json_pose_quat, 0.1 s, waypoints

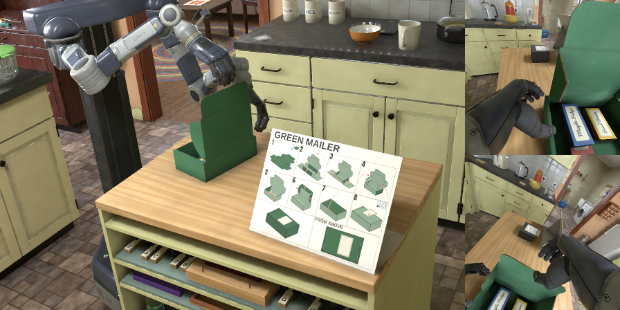R 644 7 312, 10 21 -97, 99 6 11, 31, tips 15 24 124, 21 70 125, 4 70 125, -12 71 121, -28 72 109. L 586 131 93, 16 -63 -76, -97 -25 0, 69, tips 15 -4 125, 21 -89 125, 4 -89 125, -13 -89 122, -28 -90 109. Base. Camera 1872 -1029 885, -68 57 -46, 68 73 -9
{"right": {"position": [0.644, 0.007, 0.312], "rotation": [0.034, -0.676, -0.728, -0.109], "gripper": 0.031, "thumb": [0.015, 0.024, 0.124], "index": [0.021, 0.070, 0.125], "middle": [0.004, 0.070, 0.125], "ring": [-0.012, 0.071, 0.121], "little": [-0.028, 0.072, 0.109]}, "left": {"position": [0.586, 0.131, 0.093], "rotation": [0.211, 0.743, -0.574, 0.272], "gripper": 0.069, "thumb": [0.015, -0.004, 0.125], "index": [0.021, -0.089, 0.125], "middle": [0.004, -0.089, 0.125], "ring": [-0.013, -0.089, 0.122], "little": [-0.028, -0.090, 0.109]}, "base": [0.000, 0.000, 0.000]}

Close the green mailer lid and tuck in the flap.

{"right": {"position": [0.646, 0.007, 0.282], "gripper": 0.021, "thumb": [0.015, 0.029, 0.124], "index": [0.021, 0.065, 0.125], "middle": [0.004, 0.065, 0.125], "ring": [-0.012, 0.066, 0.121], "little": [-0.028, 0.067, 0.109]}, "left": {"position": [0.582, 0.131, 0.079], "little": [-0.028, -0.091, 0.109]}}
